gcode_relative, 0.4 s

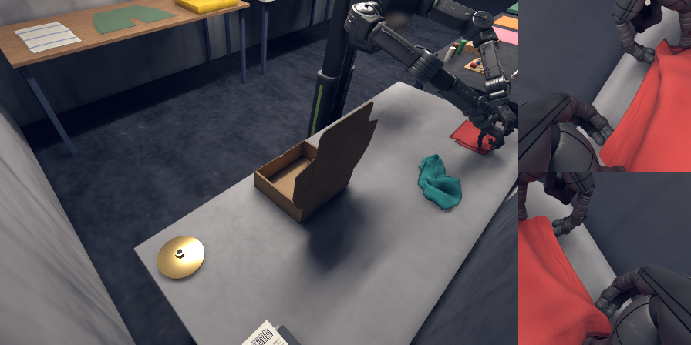R 670 9 29, 17 0 -98, 89 42 16, 31, tips 13 17 104, 20 61 105, 5 61 105, -9 34 56, -18 33 49. L 668 149 29, 17 0 -99, -89 42 -16, 30, tips 12 -18 104, 20 -61 105, 5 -61 105, -8 -34 54, -18 -34 49. Base. Camera 694 -1319 796, -51 48 -71, 68 74 1

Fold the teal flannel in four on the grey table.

T1 G91 G1 X-27.8 Y-13.6 Z47.2 A0.0 B3.0 C3.2 S32.6
T1 M100 (index) 0.0 1.4 0.0
T1 M100 (middle) 0.1 1.1 0.0
T2 G91 G1 X-27.4 Y14.1 Z47.7 A0.1 B3.2 C-3.3 S32.7
T2 M100 (thumb) 0.1 1.1 0.0
T2 M100 (index) 0.0 -1.3 0.0
T2 M100 (middle) 0.0 -1.1 0.0
